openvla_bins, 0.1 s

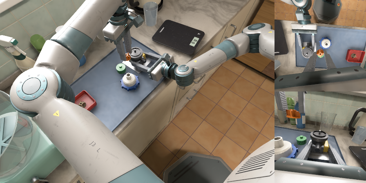R 7 -159 867, -70 -37 62, 65 -69 32, 66. L -45 -152 722, 9 50 86, -50 77 -39, 33. Base. Camera 1650, -8 -49 -87

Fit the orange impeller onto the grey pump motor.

128 128 128 128 128 128 111 133 119 136 129 131 133 0 128 128 128
